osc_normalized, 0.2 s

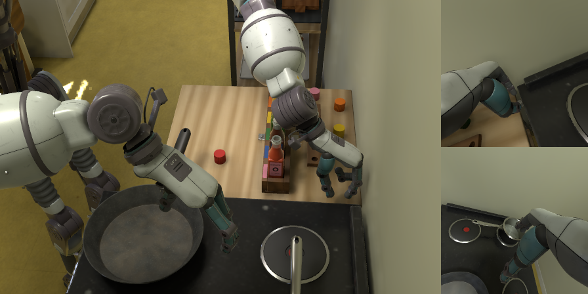R 805 -244 325, 0 0 -100, 100 0 0, 119, tips 21 -14 152, 30 130 154, 6 130 155. L 921 167 57, 13 -19 -97, -89 -46 -3, 10, tips 21 -36 153, 23 -80 155, 8 -54 93. Base. Camera 1191 -673 1084, -42 56 -71, 83 55 -5

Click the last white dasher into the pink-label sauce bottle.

[0.000, 0.000, 0.000, 0.000, 0.000, 0.000, -1.00, 0.000, 0.000, 0.000, 0.000, 0.000, 0.000, 0.000, 0.000, 0.000, 0.012, 0.000, -0.045, 0.000, 0.000, 0.000, 0.82, 0.000, 0.000, 0.000, 0.000, 0.000, 0.000, 0.000, 0.000, 0.000, 0.000, 0.000, 0.000]
